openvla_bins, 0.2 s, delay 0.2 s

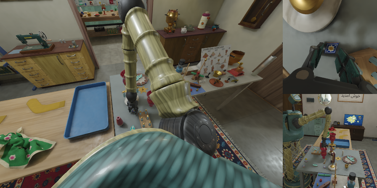R -75 157 896, 0 65 76, 91 31 -26, 46. Base. Head -48 49. Camera 817, 0 -65 -76

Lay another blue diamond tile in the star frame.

128 128 128 128 128 128 105 128 128 128 128 128
